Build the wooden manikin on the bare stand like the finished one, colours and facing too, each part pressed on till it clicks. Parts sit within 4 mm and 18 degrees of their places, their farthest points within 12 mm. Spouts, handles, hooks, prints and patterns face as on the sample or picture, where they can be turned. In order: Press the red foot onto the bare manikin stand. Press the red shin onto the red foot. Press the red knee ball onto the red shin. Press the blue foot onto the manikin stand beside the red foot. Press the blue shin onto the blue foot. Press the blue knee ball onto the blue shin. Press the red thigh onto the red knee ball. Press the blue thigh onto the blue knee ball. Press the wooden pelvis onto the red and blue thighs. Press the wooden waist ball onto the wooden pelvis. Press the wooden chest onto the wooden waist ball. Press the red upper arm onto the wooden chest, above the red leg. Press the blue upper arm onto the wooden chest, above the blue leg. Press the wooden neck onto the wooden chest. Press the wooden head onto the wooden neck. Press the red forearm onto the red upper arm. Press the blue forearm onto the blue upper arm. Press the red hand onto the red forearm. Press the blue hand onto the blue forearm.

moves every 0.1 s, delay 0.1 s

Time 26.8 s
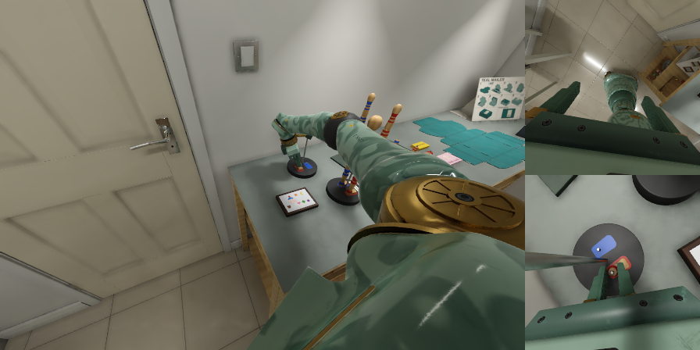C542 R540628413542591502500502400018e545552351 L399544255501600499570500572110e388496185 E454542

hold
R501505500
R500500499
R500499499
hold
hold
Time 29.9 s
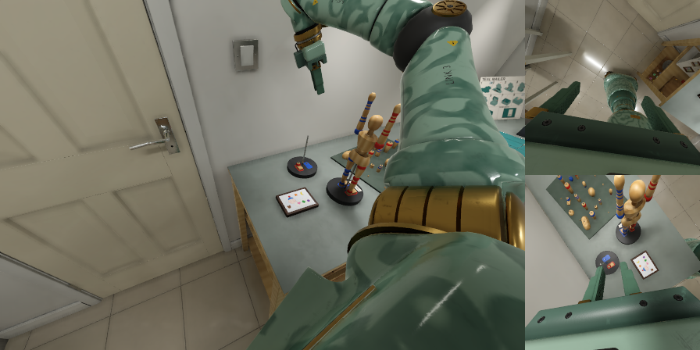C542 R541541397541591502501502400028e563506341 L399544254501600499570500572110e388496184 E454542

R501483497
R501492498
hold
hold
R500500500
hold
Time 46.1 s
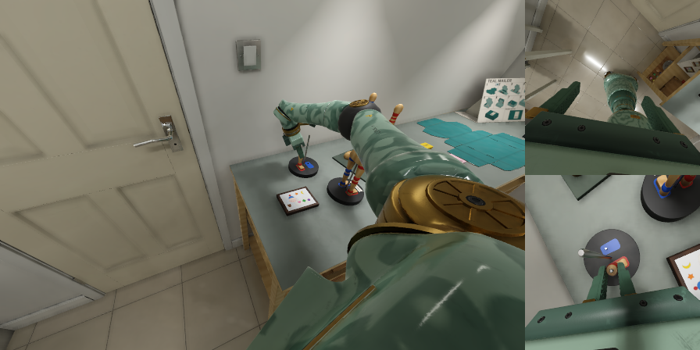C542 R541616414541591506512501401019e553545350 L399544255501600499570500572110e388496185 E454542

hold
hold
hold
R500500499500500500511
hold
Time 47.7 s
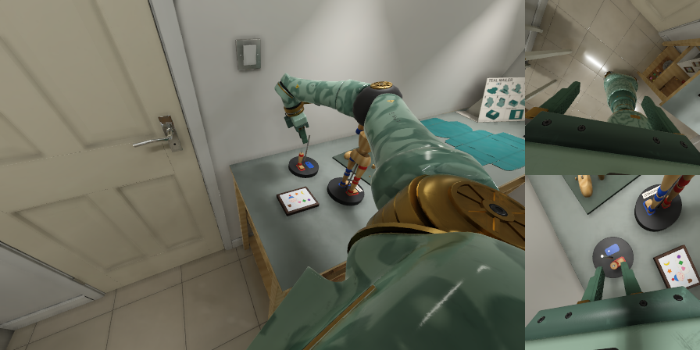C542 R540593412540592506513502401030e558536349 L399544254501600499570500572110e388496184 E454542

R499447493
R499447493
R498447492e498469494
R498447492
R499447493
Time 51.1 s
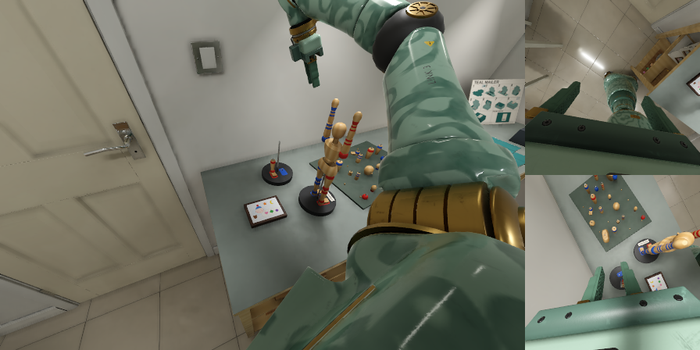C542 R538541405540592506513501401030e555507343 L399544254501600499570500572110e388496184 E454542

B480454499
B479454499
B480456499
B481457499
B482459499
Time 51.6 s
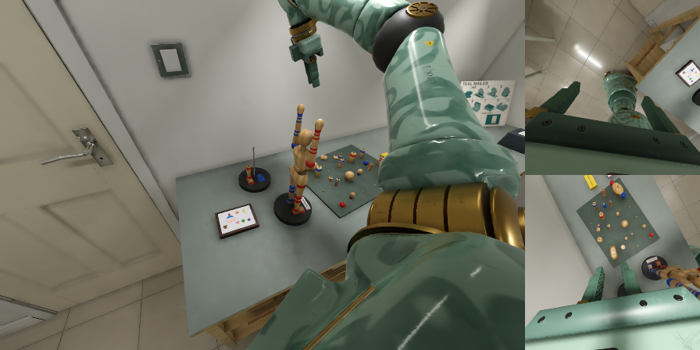C542 R538541405540592506513501401030e555507343 L399544254501600499570500572110e388496184 E454542

B483462499
B485466499
B487470499
B488474500
R499499499 B490479500
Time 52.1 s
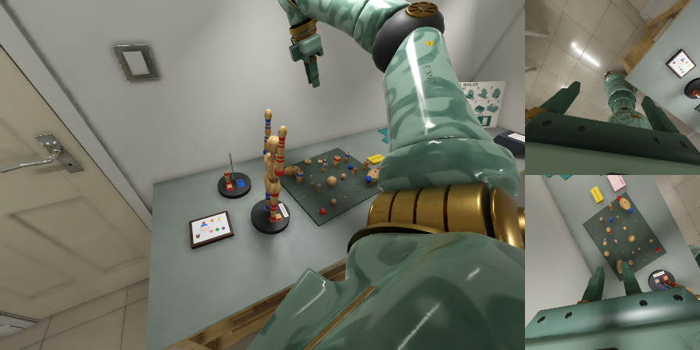C542 R538541405540592506513501401030e554507343 L399544254500600499570501572110e388496184 E454542

B493484500
B495489499
B498494500
hold
hold
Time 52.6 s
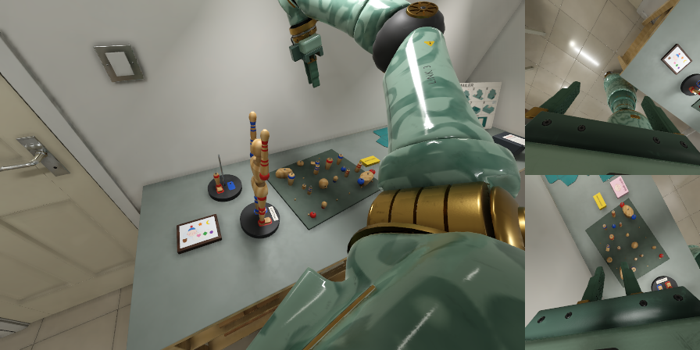C542 R538541405540592506513501401030e555507343 L399544254500600499570501572110e388496184 E454542

hold
hold
hold
hold
hold
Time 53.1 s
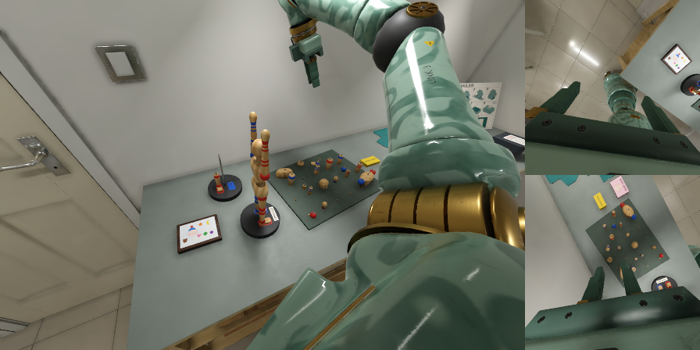C542 R538541405540592506513501401030e555507343 L399544254501600499570500572110e388496184 E454542

R501504495500499501500
R501510490500499503500
R502520481499498507500e532512496
R502530473498497509500
R503538466497496511500
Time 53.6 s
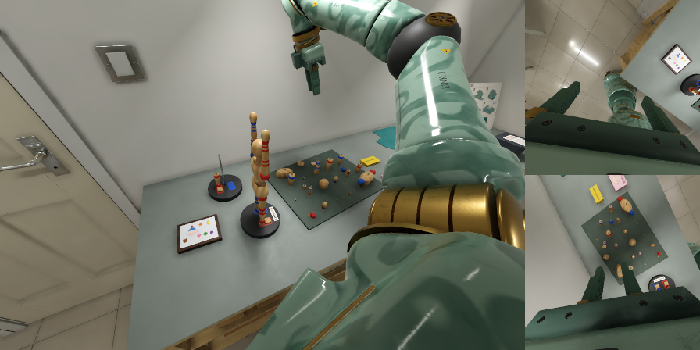C542 R538545401535593506514501401030e562510342 L399544254501600499570500572110e388496184 E454542

R503541464497495513500
R502542463496495513500
R502542462496496513500
R502543461496496513500
R502543461496495513500
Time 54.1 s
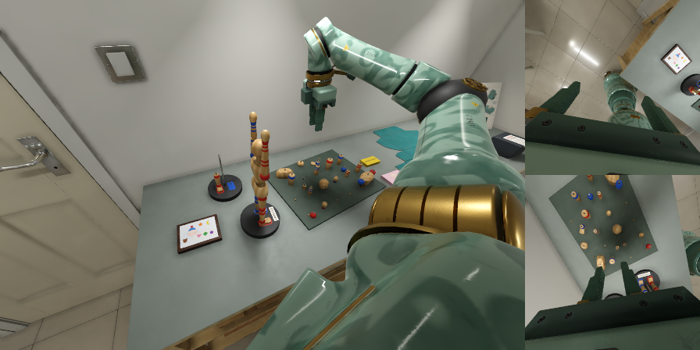C542 R539568381512599504523501403030e585531336 L399544254501600499570500572110e388496184 E454542

R502543461495495513500e530539472
R503542463495495513500
R503542463495496512500
R502541463495496512500
R502541463495495512500e516540461
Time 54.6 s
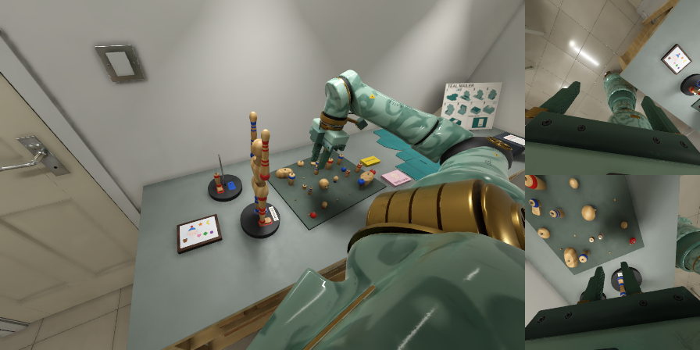C542 R540591362490599497531500405030e599552321 L399544254501600499570500572110e388496184 E454542

R502541464495495512500e512540459
R501536470496496510500
R501530476497497508500
R501522485498498505500
R501515492
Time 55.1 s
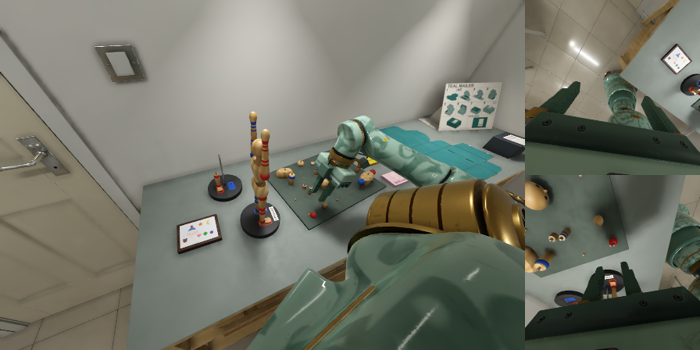C542 R541609346472596489537500407030e605568302 L399544254501600499570500572110e388496184 E454542

hold
R500501500
hold
R500500500
hold
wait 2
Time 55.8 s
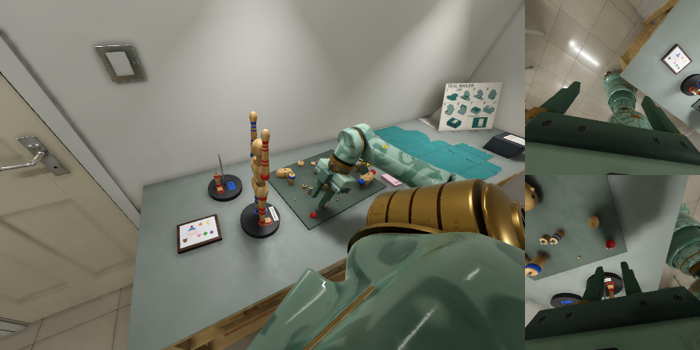C542 R541612345472595489538500407030e605570299 L399544254501600499570500572110e388496184 E454542

R500503499
R501508499
R501517500e497509495
R500524500
R500526499
R500525500
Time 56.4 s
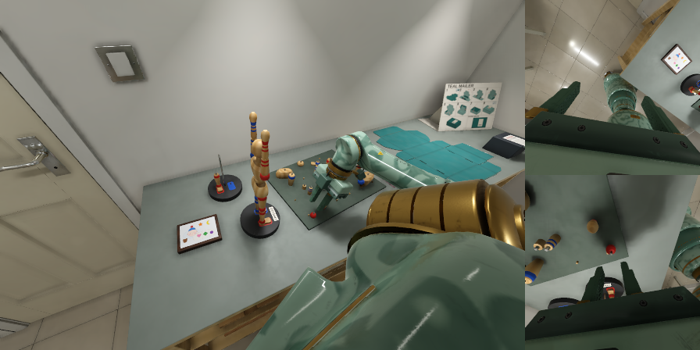C542 R541619345472595488538500407030e604573298 L399544254501600499570500572110e388496184 E454542

R501524500e501501498
R501521500e501500499
R500515500
R499509500
hold
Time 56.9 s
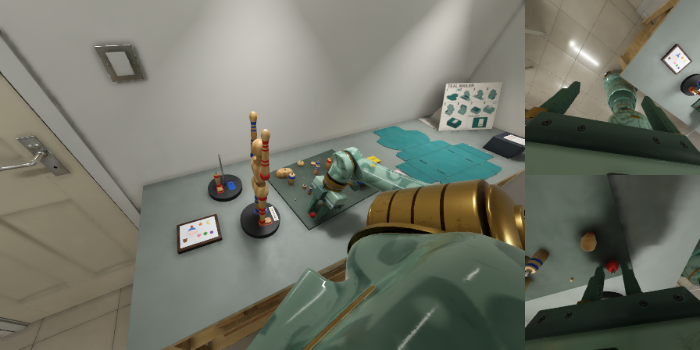C542 R541630345472595488538500407030e604575297 L399544254501600499570500572110e388496184 E454542

R501501500
hold
hold
R500500499500500501470
hold
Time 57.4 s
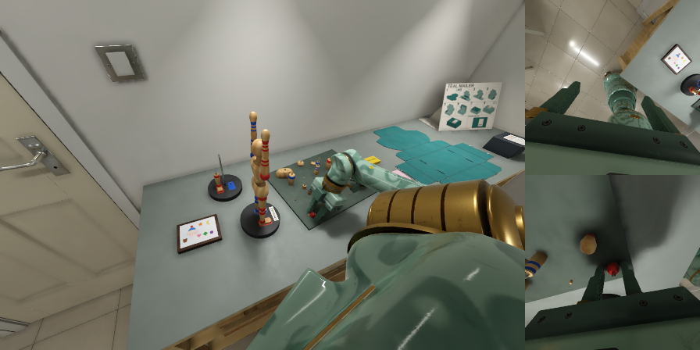C542 R541632345472595488538500407025e604575297 L399544254501600499570500572110e388496184 E454542

hold
hold
R500499500
R500493500
R500485500
R500472502500497500500
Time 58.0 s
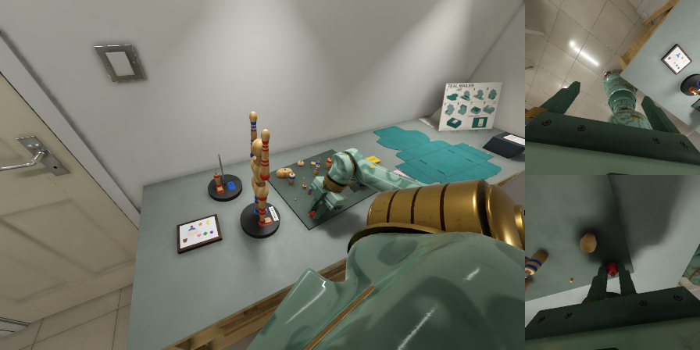C542 R541630345471595489538500407020e604575296 L399544254501600499570500572110e388496184 E454542

R500460505500493500500e503481515
R500454512500484499500e500473528
R499452520500475500500e495465540
R498456526499468500500e490460546
R497462528500465500500
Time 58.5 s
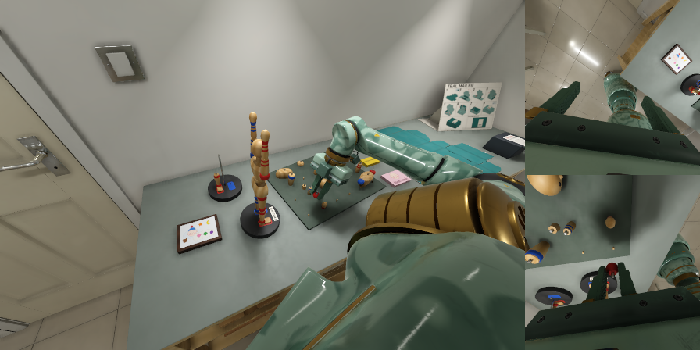C542 R541609351475595481561500421020e605563307 L399544254501600499570500572110e388496184 E454542

R497467528500463500500
R497469528501463500500
R497469529501464500500
R498469530501464500500
R498470529500463501500
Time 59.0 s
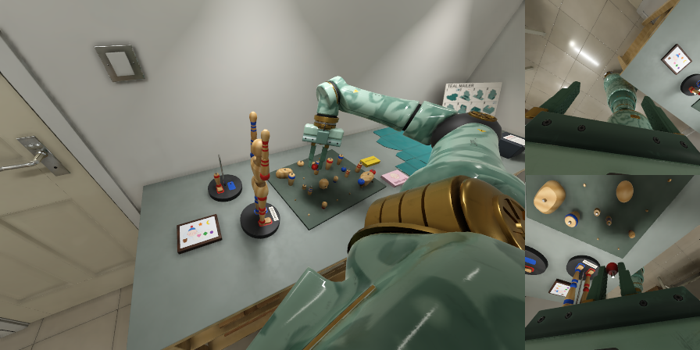C542 R539592366493595470597500475020e594543328 L399544254500600499570500572110e388496184 E454542

R498470529500463501500
R498470529501464500500e469474520 Le500500501
R498469529502464500500
R499469529502463500500
R499470529501463500500
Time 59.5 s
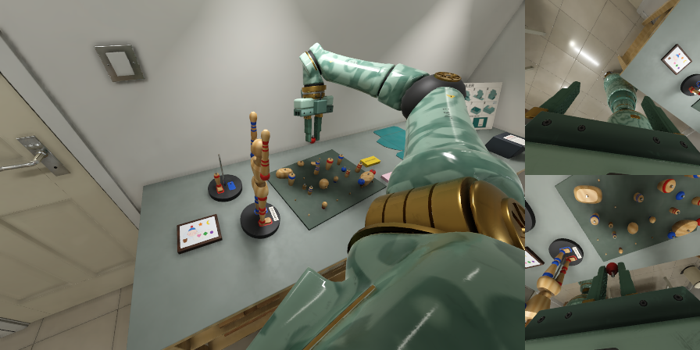C542 R538576382512595472592500540020e578529340 L399544254500600499570501572110e388496184 E454542

R498469530501463500500
R498469530501463500500
R498470530501463500500
R498470530501463500500
R498470530501463500500
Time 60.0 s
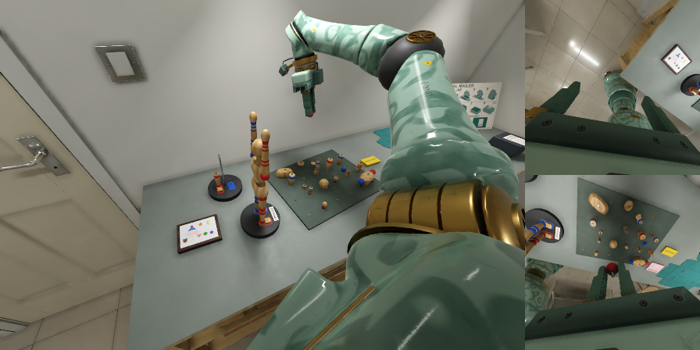C542 R537562396526595483553500585020e562515344 L399544254500600499570500572110e388496184 E454542

R498470529501464500500
R498474526501468500500e478492501
R498479521501474500500
R500486515501482500500
R500491509501488500500
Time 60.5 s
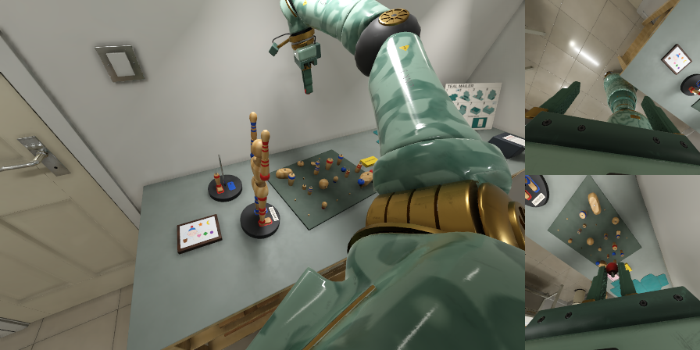C542 R536548410531595501497500600020e549509345 L399544255501600499570500572110e388496184 E454542

R500495504
R500498501
hold
hold
hold
B502504500
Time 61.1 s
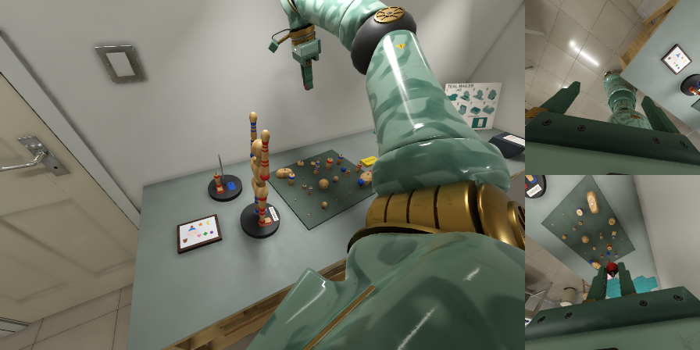C542 R536545413530595504487500599020e546508345 L399544254501600499570500572110e388496184 E454542

B505511500
B509520499
B512527499
B516535500
B519541500
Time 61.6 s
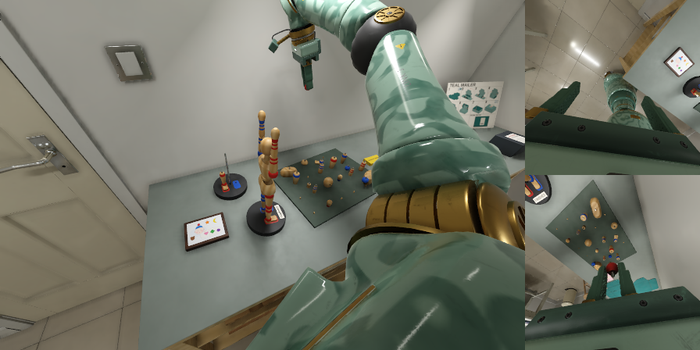C542 R536546413530595504487500599020e546508345 L399544254500600499570501572110e388496184 E454542

B521546499
B523551499
B525555499
B526558499
B526558499
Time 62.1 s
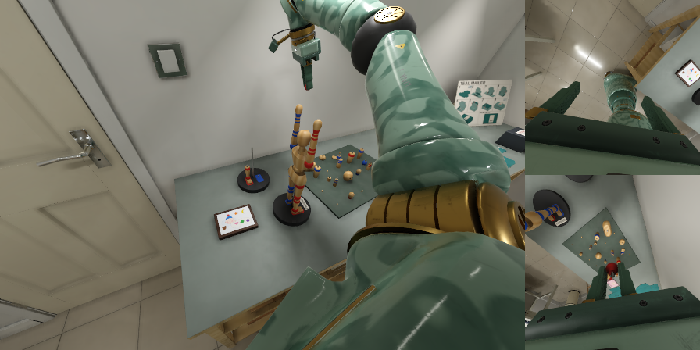C542 R536546413530595504487500599020e546508345 L399544254500600499570501572110e388496184 E454542

B526558499
B526556499
B524553499
B522549499
B521546499
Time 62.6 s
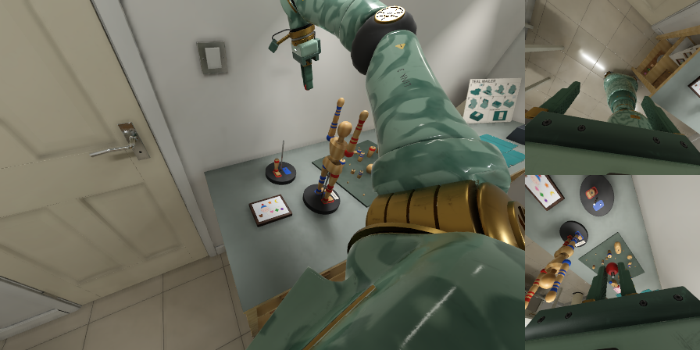C542 R536545413531595504487500599020e544508344 L399544255501600499570500572110e386496183 E454542

B519541499
B515533500
B511526500
B508518500
B505510499
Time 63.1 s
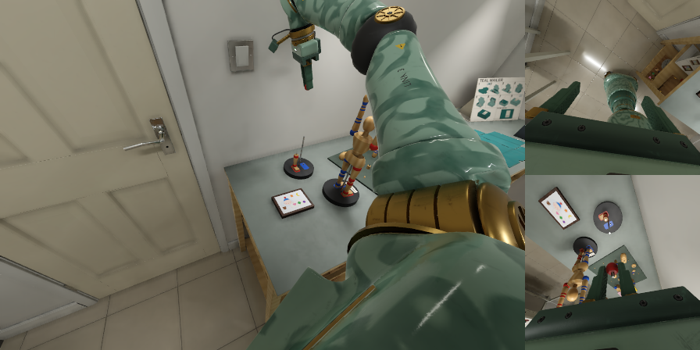C542 R536545413531595504487500599020e547508345 L399544255501600499570500572110e389496184 E454542

hold
hold
hold
hold
hold
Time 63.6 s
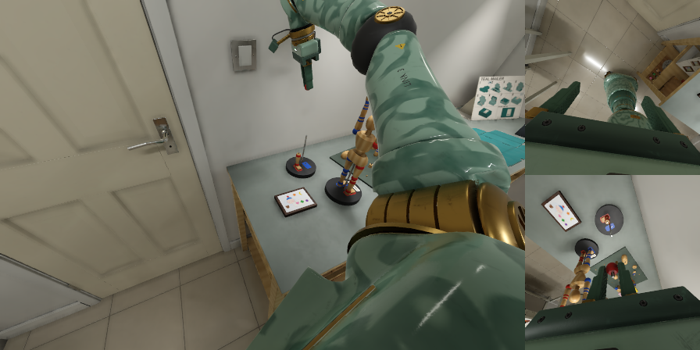C542 R536546413530595504487500599020e546508345 L399544254501600499570501572110e388496184 E454542

hold
hold
hold
hold
hold
R500506499
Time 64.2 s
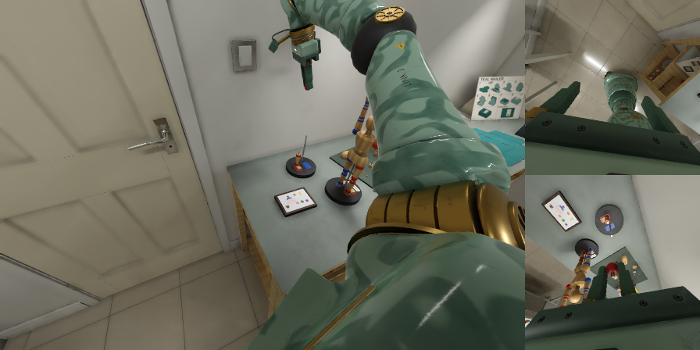C542 R536545413530595504487500599020e546508345 L399544254501600499570500572110e388496184 E454542

R501514499
R501528499
R501540499
R501550499
R501554499500500500500
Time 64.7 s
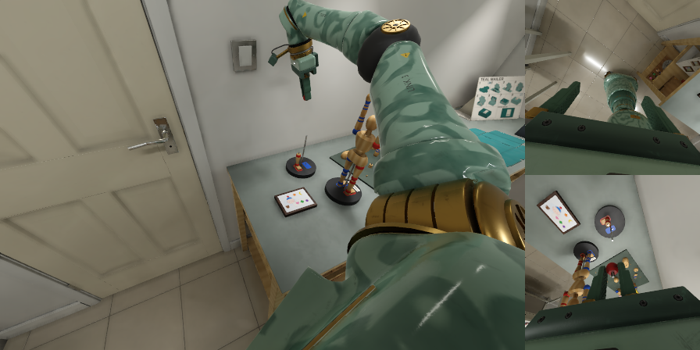C542 R536556413531595505487499599020e552513346 L399544254501600499570500572110e388496184 E454542

R501556499
R501555499500500500500
R500555499500500500500
R500553499
R500548499
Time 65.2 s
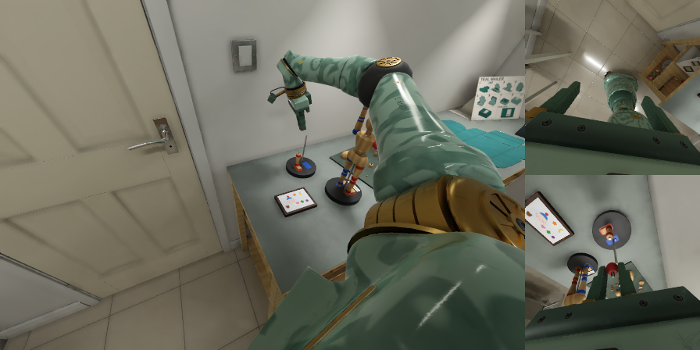C542 R536582412531595504487500599020e557526348 L399544254501600499570500572110e388496184 E454542

R500539500
R500526500
R500516499
R500507499500500500500
hold
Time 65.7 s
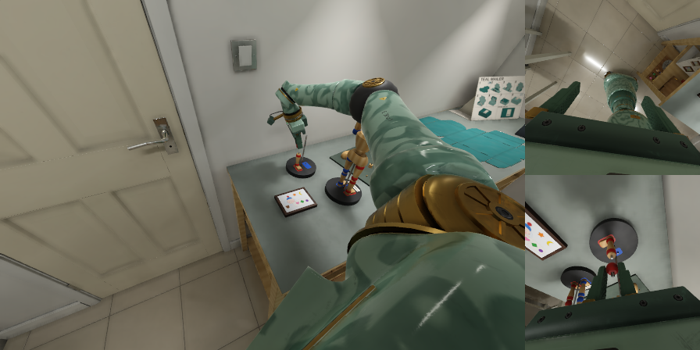C542 R536604412531595504487500599020e556534349 L399544254501600499570500572110e388496184 E454542

hold
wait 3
R502502500
R503506500
R504510501
R504511501
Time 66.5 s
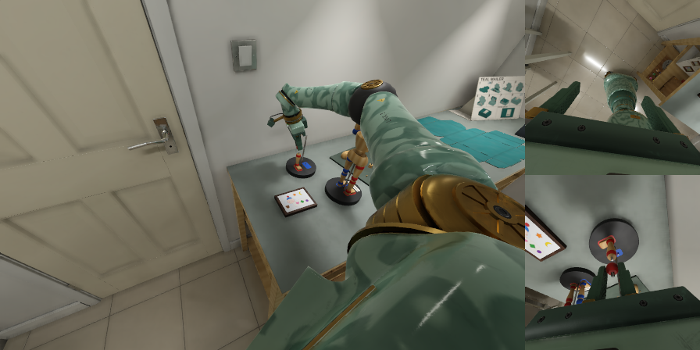C542 R537605412531595504487500599020e556535350 L399544254501600499570500572110e388496184 E454542

R503510500
R501508500
R500507500
R500507500
R501507500
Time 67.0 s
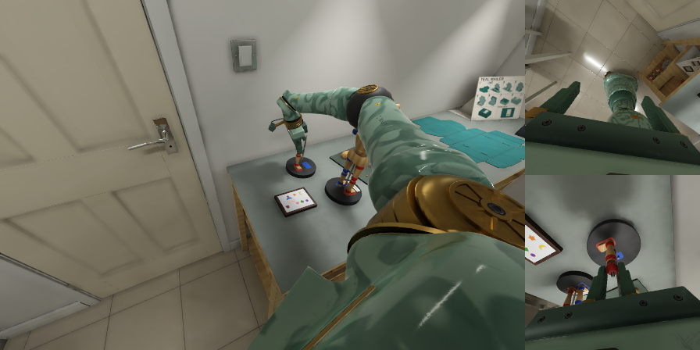C542 R538611412531595504487500599020e555538350 L399544254501600499570500572110e388496184 E454542

R501507500
R502508500
R502509500500500500500
hold
hold
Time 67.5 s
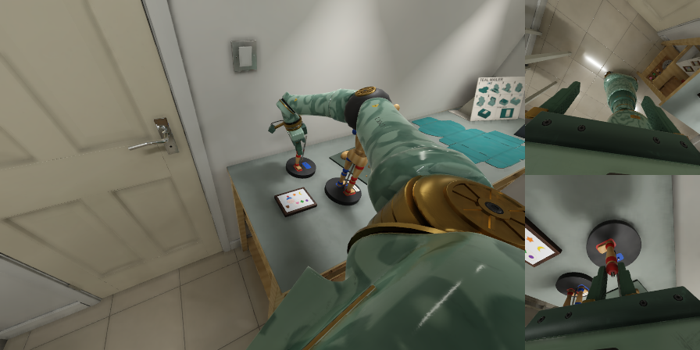C542 R538612413532595505487499599020e555538350 L399544255501600499570500572110e388496185 E454542

hold
R502504500
R501501499
R501500499
hold
hold
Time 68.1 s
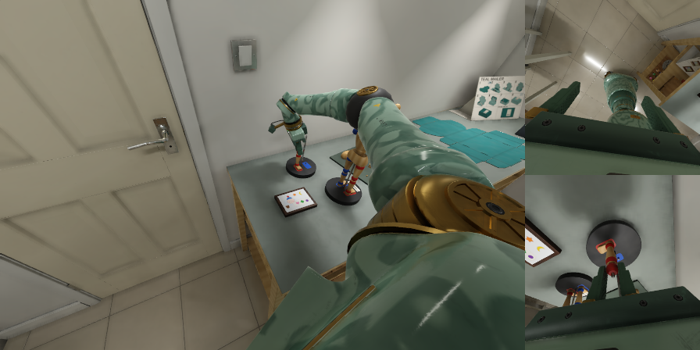C542 R538612412531595505487499599020e555538350 L399544254501600499570500572110e388496184 E454542

R500500499500500499510
hold
hold
R501499500
R501495500
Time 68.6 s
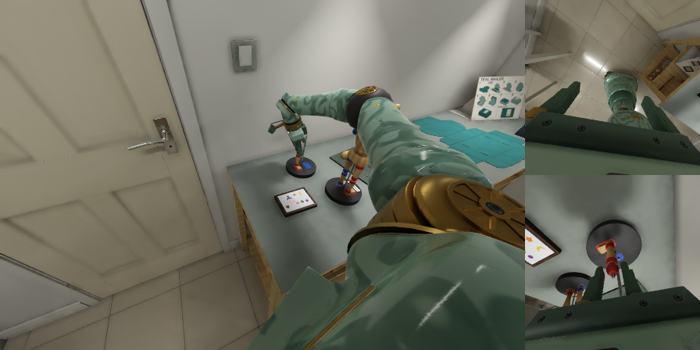C542 R538612412532595505487499599030e555538350 L399544254501600499570500572110e388496184 E454542

R500489500
R500478499
R501465498
R500454497
R500448495
